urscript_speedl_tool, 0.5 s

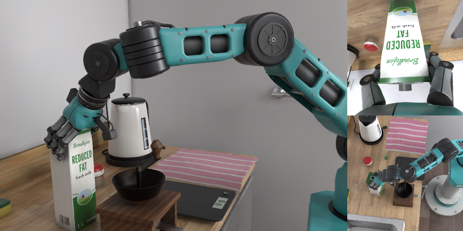R -229 206 706, -48 82 32, -55 0 -84, 64, tips 0 -41 122, 19 38 123, 0 38 123, -19 38 123. Camera 395, 0 20 98, 100 1 0

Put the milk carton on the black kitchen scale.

speedl(in_tool([0.000, 0.000, 0.000, 0.00, 0.00, 0.00]), a=5)
rq_move(144)
set_thumb([0.000, 0.061, -0.019])
set_index([0.000, -0.043, -0.005])
set_middle([0.000, -0.043, -0.005])
set_ring([0.000, -0.044, -0.005])
